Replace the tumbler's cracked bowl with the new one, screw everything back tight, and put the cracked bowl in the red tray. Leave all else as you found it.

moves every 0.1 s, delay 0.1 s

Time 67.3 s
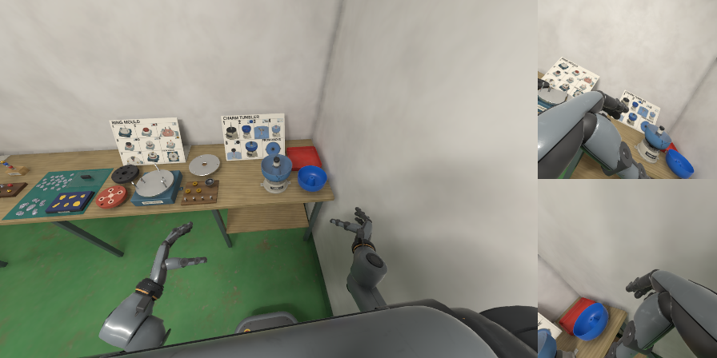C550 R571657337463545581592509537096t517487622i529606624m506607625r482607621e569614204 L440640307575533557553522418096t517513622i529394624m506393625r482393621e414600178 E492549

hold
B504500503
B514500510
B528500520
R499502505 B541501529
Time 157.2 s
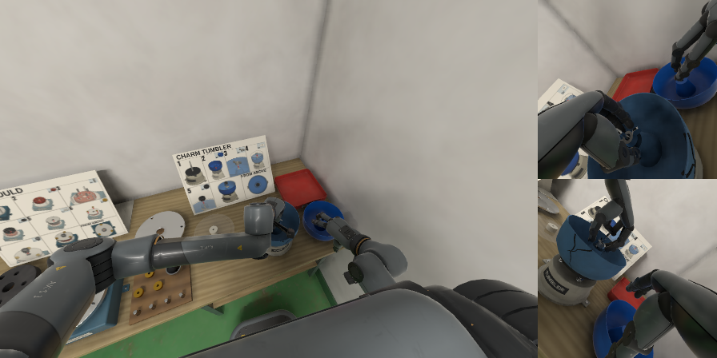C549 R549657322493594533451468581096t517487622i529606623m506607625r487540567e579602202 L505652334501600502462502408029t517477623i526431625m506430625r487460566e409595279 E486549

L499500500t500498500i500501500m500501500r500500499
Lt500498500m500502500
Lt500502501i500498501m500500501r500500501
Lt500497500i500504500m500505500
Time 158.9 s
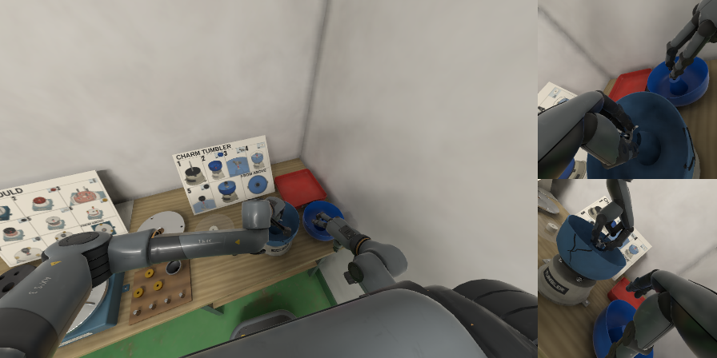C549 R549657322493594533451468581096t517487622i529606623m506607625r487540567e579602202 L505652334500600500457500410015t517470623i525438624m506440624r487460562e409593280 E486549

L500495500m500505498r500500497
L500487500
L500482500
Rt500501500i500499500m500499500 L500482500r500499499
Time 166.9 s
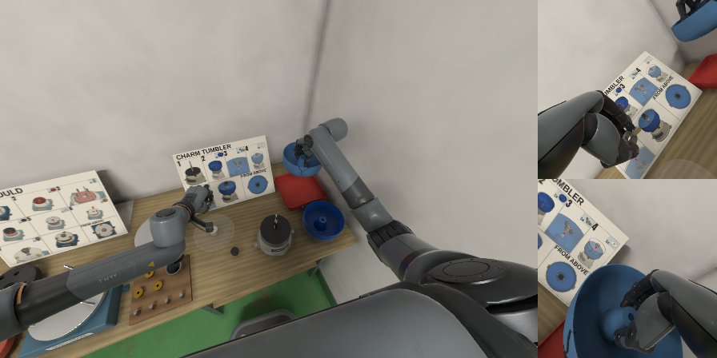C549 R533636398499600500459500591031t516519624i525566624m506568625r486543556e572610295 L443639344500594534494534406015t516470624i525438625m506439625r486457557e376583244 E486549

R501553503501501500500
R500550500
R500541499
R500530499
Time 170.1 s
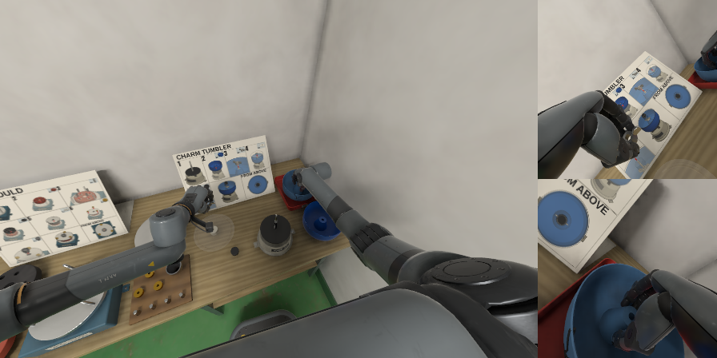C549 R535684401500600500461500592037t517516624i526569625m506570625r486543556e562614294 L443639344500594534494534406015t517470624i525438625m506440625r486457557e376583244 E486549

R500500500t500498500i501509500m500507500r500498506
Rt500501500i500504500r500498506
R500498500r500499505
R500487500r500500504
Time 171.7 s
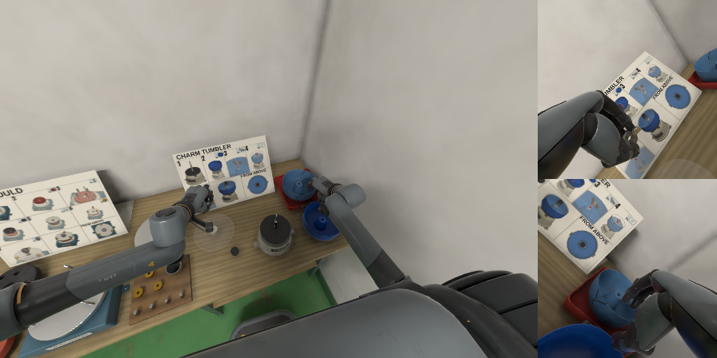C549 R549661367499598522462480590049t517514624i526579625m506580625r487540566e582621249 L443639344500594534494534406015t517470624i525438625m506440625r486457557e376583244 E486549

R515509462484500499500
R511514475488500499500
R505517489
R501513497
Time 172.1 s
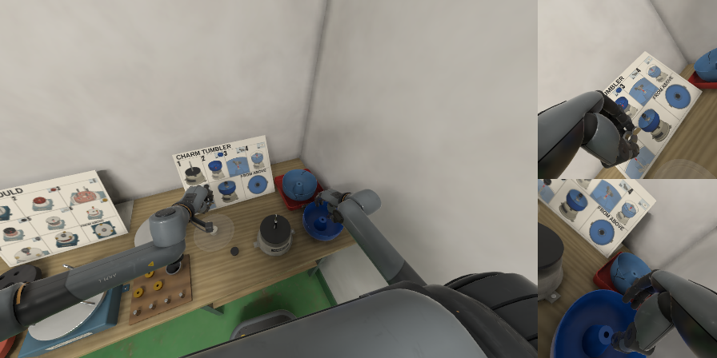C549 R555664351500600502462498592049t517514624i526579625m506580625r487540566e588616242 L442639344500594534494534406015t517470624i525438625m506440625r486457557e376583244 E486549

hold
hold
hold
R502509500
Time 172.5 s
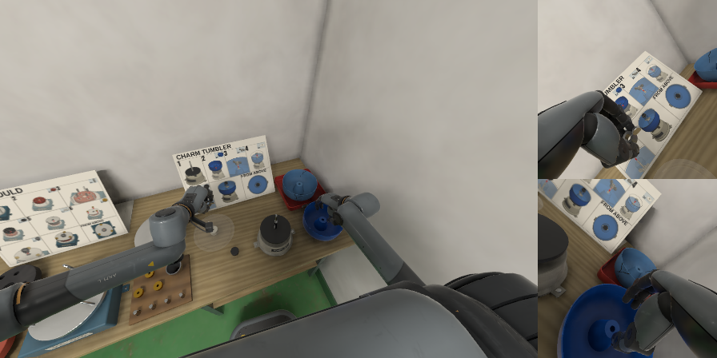C549 R555668350500600501461499592049t517514624i526579625m506580625r487540566e588617241 L442639344500594534494534406015t517470624i525438625m506440625r486457557e376583244 E486549

R504519500
R504523500
R503523500
R501520500
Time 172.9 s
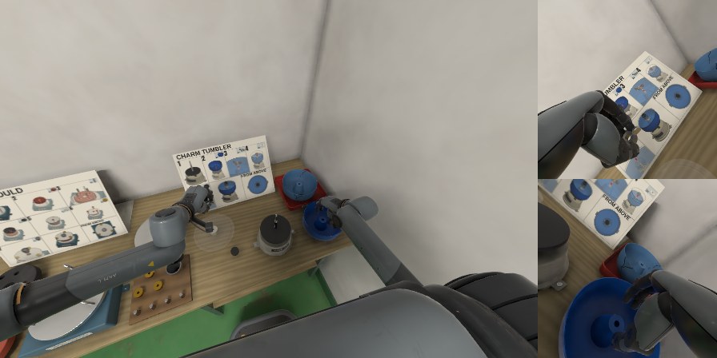C549 R556674350500600501461499592049t517514624i526579625m506580625r487540566e588617242 L442639344500594534494534406015t517470624i525438625m506440625r486457557e376583244 E486549

R500518500
R500516500
R500515500
R500509500
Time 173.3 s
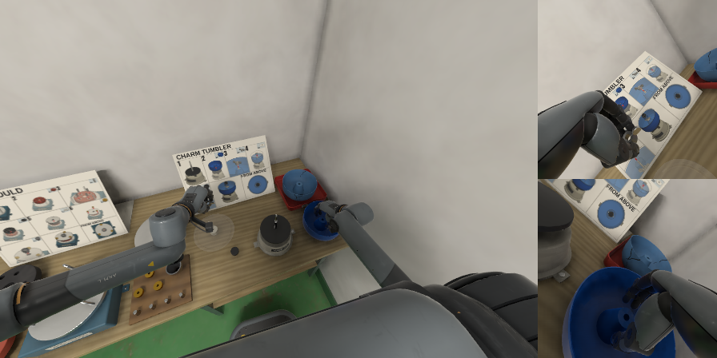C549 R557682350500600501461499592049t517514624i526579625m506580625r487540566e586618242 L442639344500594534494534406015t517470624i525438625m506440625r486457557e376583244 E486549

R500503500
hold
Rt500503500i500497500m500497500
Rt500505500i500495500m500495500
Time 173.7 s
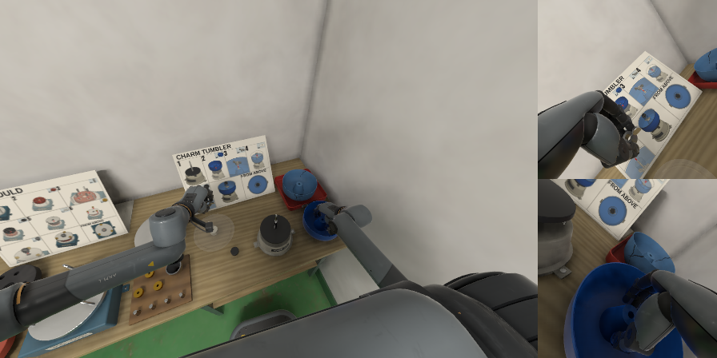C549 R557685350500600501461499592049t517514624i526579625m506580625r487540566e585619243 L442639344500594534494534406015t517470624i525438625m506440625r486457557e376583244 E486549

Ri500495500m500495500
Rt500504500i500495500m500495500
Rt500499500i500495500m500495500
Ri500495500m500495500
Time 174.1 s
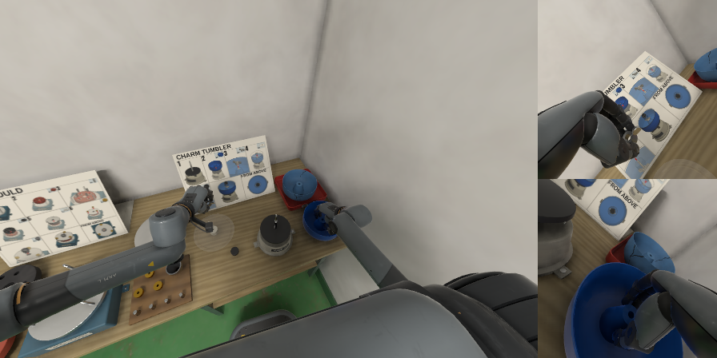C549 R557685350500600501461499592038t517518624i526573625m506573625r487540566e585619243 L442639344500594534494534406015t517470624i525438625m506440625r486457557e376583244 E486549

Ri500495500m500495500
Rt500504500i500498500m500499500
Rt501512498i500496499m500497498r500500498
Rt502520496i500493498m500494497r500500497
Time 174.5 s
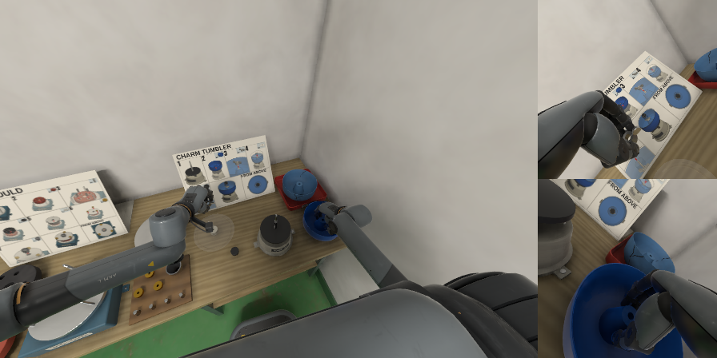C549 R557685350500600501461499592036t517517624i526569625m506570625r487540566e585619243 L442639344500594534494534406015t517470624i525438625m506440625r486457557e376583244 E486549

Rt502521496i499491498m500492497
Rt502520496i499489497m500490497r500500497
Rr500500497
hold
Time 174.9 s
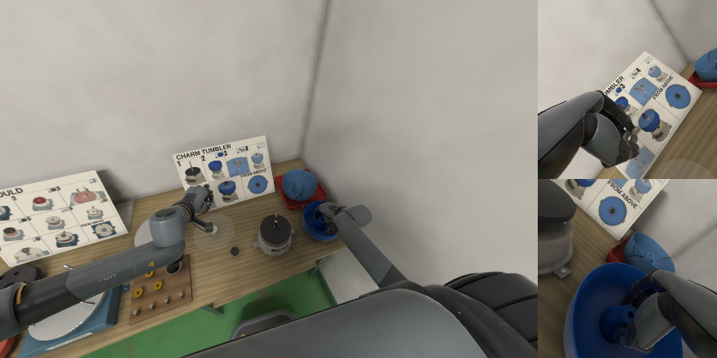C549 R557685350500600501461499592033t517520623i526569625m506570624r487540563e585619243 L442639344500594534494534406015t517470624i525438625m506440625r486457557e376583244 E486549

Rr500500497
R500498500
R498488502
R497475503r500501498
R495461505
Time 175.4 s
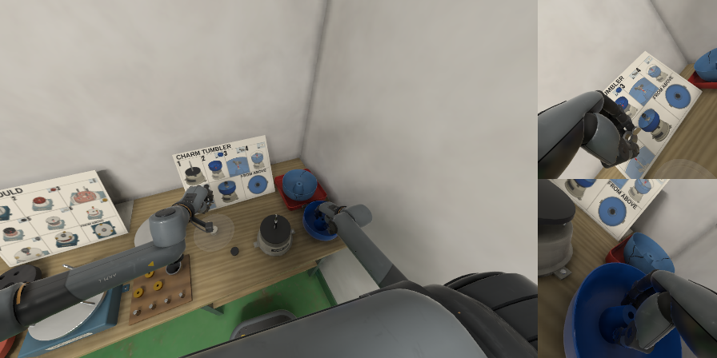C549 R556683350500600501462499592033t517520623i526569624m506569624r487540559e585618242 L442639344500594534494534406015t517470624i525438625m506440625r486457557e376583244 E486549

R494452505
R493448506r500501499
R492449506
R493448507
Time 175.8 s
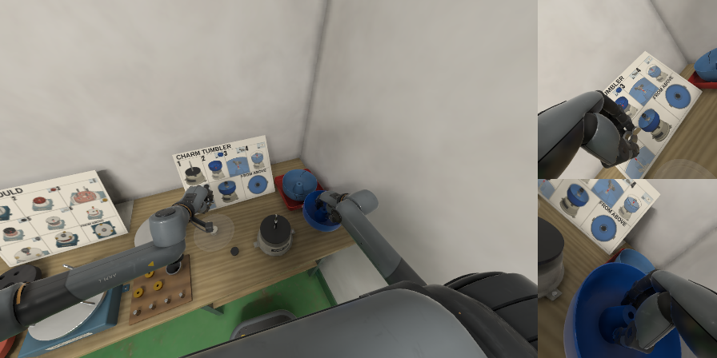C549 R554664352500600501462499592033t517520623i526569624m506569624r487542557e589617244 L442639344500594534494534406015t517470624i525438625m506440625r486457557e376583244 E486549

R493448507
R492448506
R490450504499498500500
R483454500499495500500
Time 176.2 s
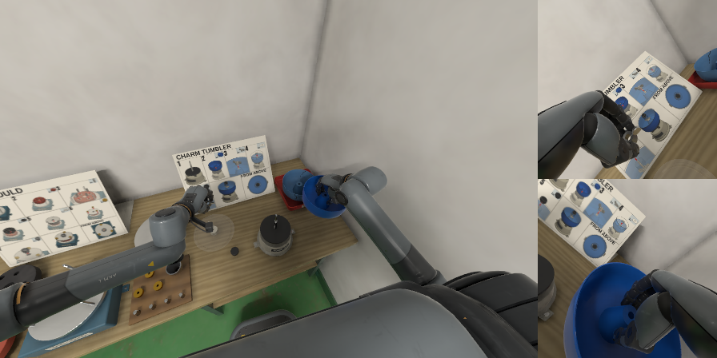C549 R551642355500600501461499592033t517520623i526569624m506569624r487542557e592615251 L442639344500594534494534406015t517470624i525438625m506440625r486457557e376583244 E486549

R473460494500491500500e500498522
R464473486500487500500
R458486480500484500500
R456495478500482500500
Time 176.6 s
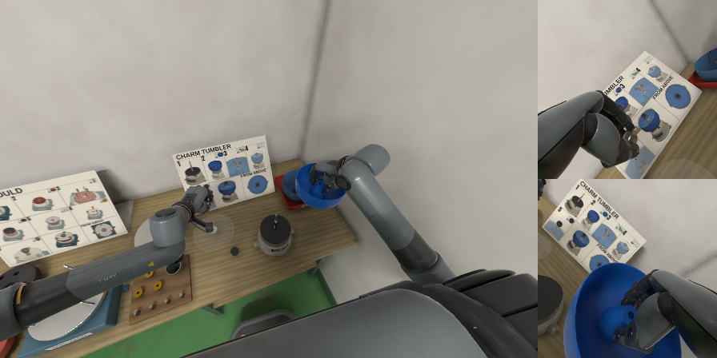C549 R540626353500600500450500587033t517520623i526569624m506569624r487542557e592614260 L442639344500594534494534406015t517470624i525438625m506440625r486457557e376583244 E486549

R456499477499481500500
R457500477499482500500
R457501478500482501500
R457501478500482501500
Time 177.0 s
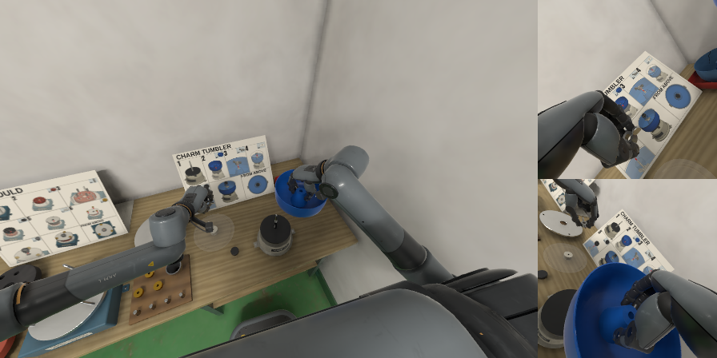C549 R521625344501600500429500570033t517520623i526569624m506569624r487542557e591614265 L442639344500594534494534406015t517470624i525438625m506440625r486457557e376583244 E486549

R460501479500483501500
R471504485500488500500
R483508491499493500500e493504502
R493506496
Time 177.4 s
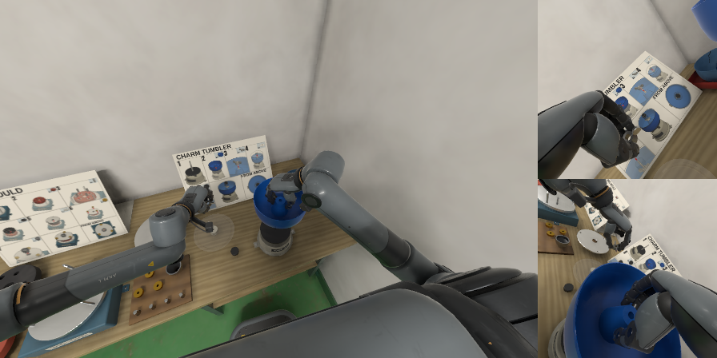C549 R505626335500600501414500552033t517520623i526569624m506569624r487542557e588614271 L442639344500594534494534406015t517470624i525438625m506440625r486457557e376583244 E486549

R499502498500499501500
hold
hold
R499504501502500499500
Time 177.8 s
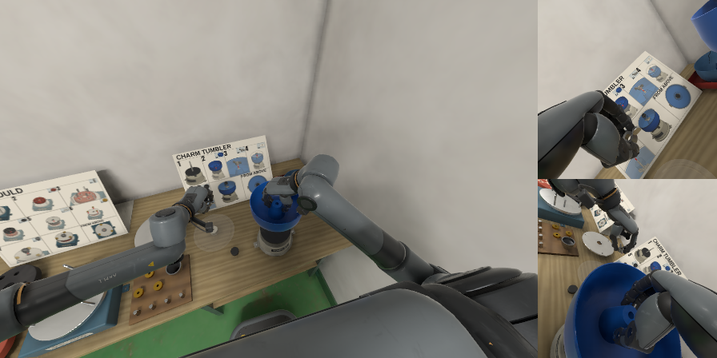C549 R503628334500600500413500549033t517520623i526569624m506569624r487542557e587615270 L442639344500594534494534406015t517470624i525438625m506440625r486457557e376583244 E486549

R499510501503500498500
R499514500
R500515500501500500500
R500518500501500500500
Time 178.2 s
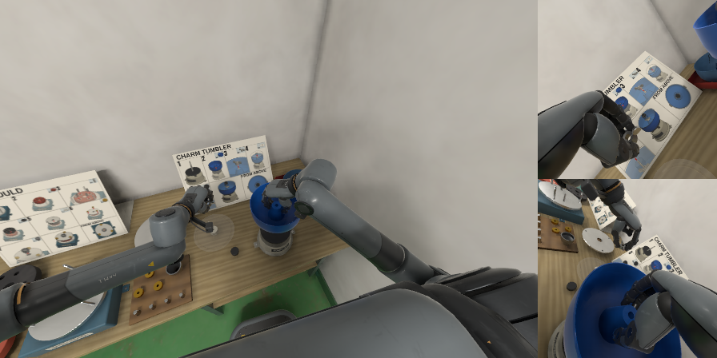C549 R503632335502600503413500549033t517520623i526569624m506569624r487542557e587615268 L442639344500594534494534406015t517470624i525438625m506440625r486457557e376583244 E486549

R500523499
R500529500
R500532500
R500533499
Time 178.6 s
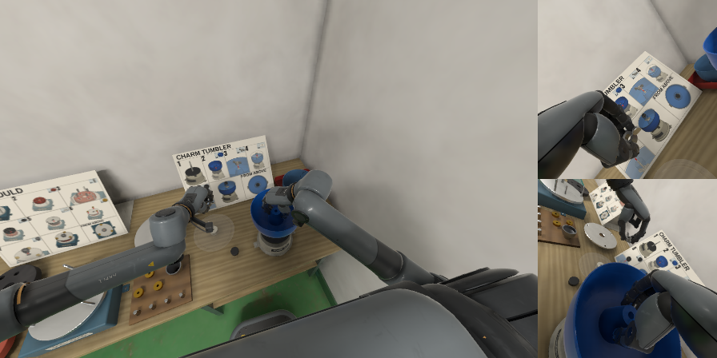C549 R503642335502600504413500549033t517520623i526569624m506569624r487542557e588616265 L442639344500594534494534406015t517470624i525438625m506440625r486457557e376583244 E486549

R500530499
R500523499
R500516500t501520495m500491497r500501499
R500512500
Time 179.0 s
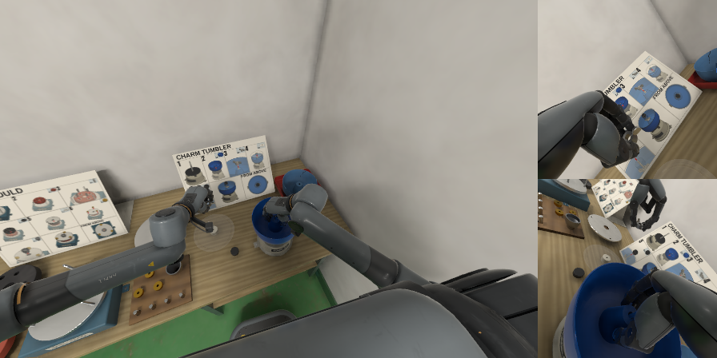C549 R503655335502600504413500549033t517520623i526569624m506569624r487542557e587617261 L442639344500594534494534406015t517470624i525438625m506440625r486457557e376583244 E486549

R500510499
hold
R500501500
hold
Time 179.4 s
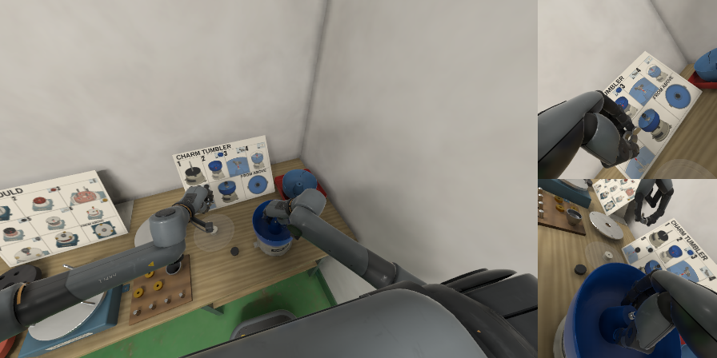C549 R503659335502600504413499549033t516520623i526569624m506569624r486543556e587617260 L442639344500594534494534406015t517470624i525438625m506440625r486457557e376583244 E486549

hold
R500501500t502515497i499493498m500493498
Rt501505499i500498499m500498499
Rt500499500i500501500m500501500
Rt500499500i500501500m500502500
Rt500499500i500502500m500502500
Rt500498500i500502500m500503500
Rt500495500i501507500m500506500r500499502
Rt501496500m500506500r500499505
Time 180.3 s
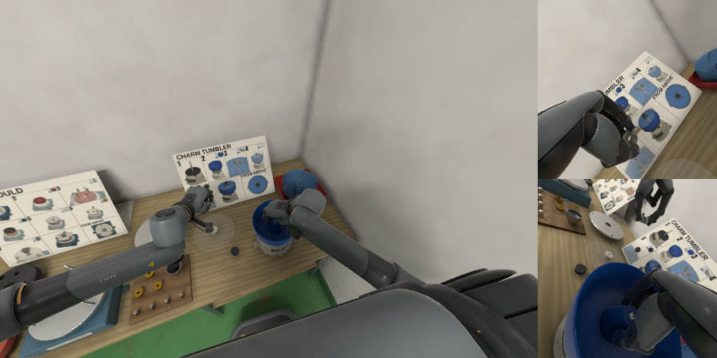C549 R503660335502600504413500549039t516517623i526572624m506573624r486543556e587617260 L442639344500594534494534406015t517470624i525438625m506440625r486457557e376583244 E486549

Rt501499500r500499505
Rt501501500r500499505
R500498500r500499505
R500487500r500499504
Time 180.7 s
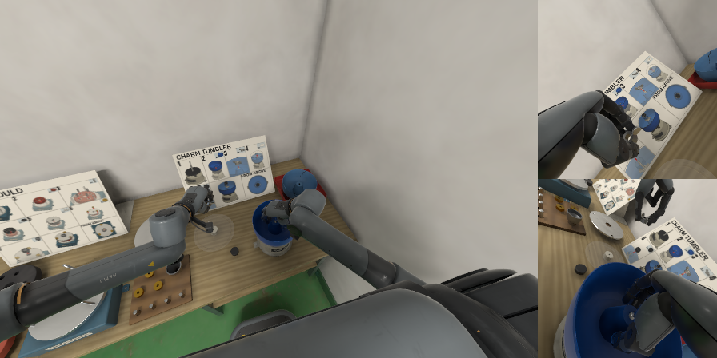C549 R503660335502600504413500549047t516515623i526578624m506578624r487541562e587617260 L442639344500594534494534406015t517470624i525438625m506440625r486457557e376583244 E486549

R500473500r500499503
R500460500e501498509
R501453500e500498512
R505451502501502500500r500500501
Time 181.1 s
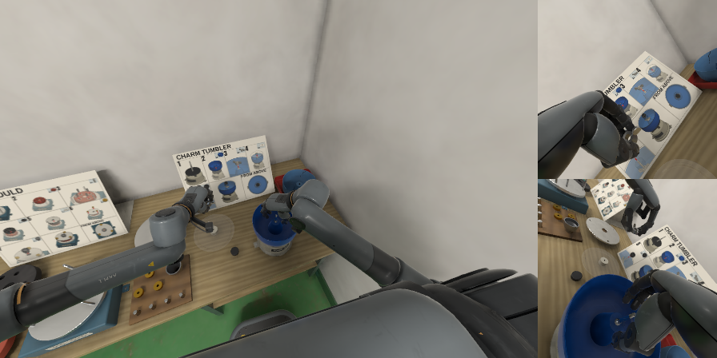C549 R503647335502600504413499549046t517515623i526578624m506578624r487540566e588617262 L442639344500594534494534406015t517470624i525438625m506440625r486457557e376583244 E486549

R513456506502504501500 L502499500
R527473513505508502500 L512498499498500500500
R540491518507512503500 L525496497496500500500
R548500521509514504500 L538494495494500500500e512508525
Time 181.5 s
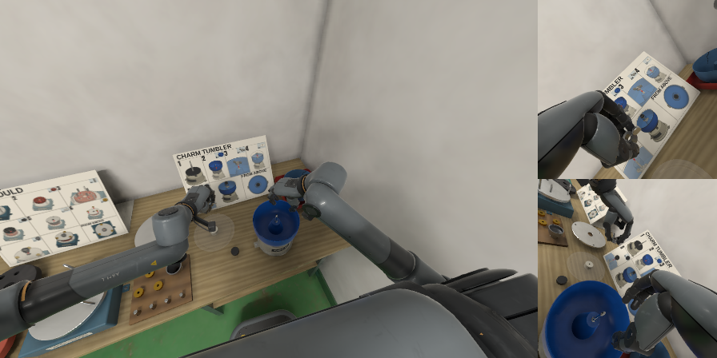C549 R511632339500600509418495557046t517515623i526578624m506578624r487540567e591615264 L446639344500595533494532406015t517470624i525438625m506440625r486457557e377583245 E486549

R549502522510514504500 L547493493493500500500e517510531
R549504522510515504500 L551492493492500500500e523512535
R547507521509515504500 L551492494491500500500m500504498e527513536
R544516519508515503500 L550492494491500501500t500491497i500505498m500505498e531512537
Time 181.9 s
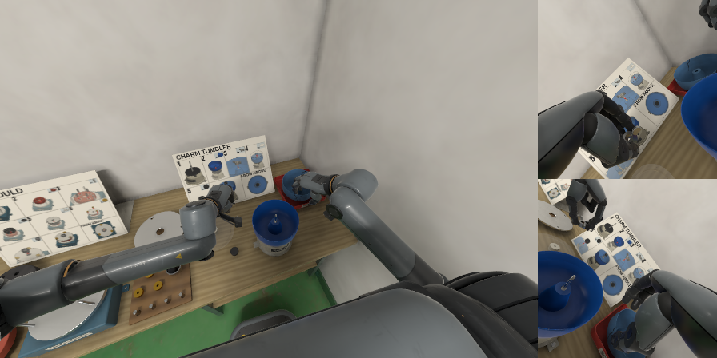C549 R532633349497597523433481572046t517515623i526578624m506578624r487540567e595613249 L465636341500597522495522403015t517470624i525438625m506440625r486457557e383588257 E486549

R539527516507515503500 L550493493492500501500t500489497i500506498e534511535
R531539511505513502500 L551492493492500500500e537509533
R521547506502511502500 L551492493492500500500e539507531
R514550502501510502500 L549492494492500500500e541505529
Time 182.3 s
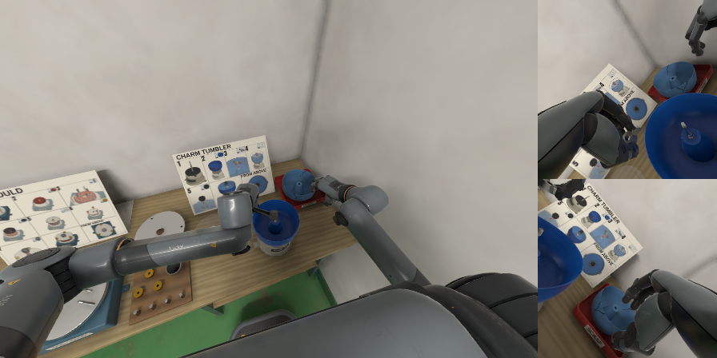C549 R548646355499595531449473582046t517515623i526578624m506578624r487540567e590615238 L487633337500599510495510401015t516470623i525438625m506440625r486457557e398593272 E486549

R511549501501509501500 L545494494492500500500e539504524
R508541500500507501500 L532499496495500499500e529503515
R505529500500505501500 L519505498498500499500
R502515499 L507506498499500500500
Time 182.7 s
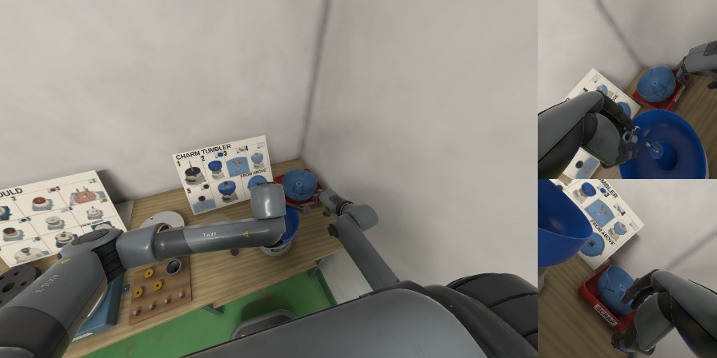C549 R552664355500595531460471587046t517515623i526578624m506578624r487540567e581619233 L503632335500600501495501400015t516470623i525438625m506440625r486457557e414594282 E486549

L501502499t502493498i500503499m500504498
hold
hold
L500507500i500504499
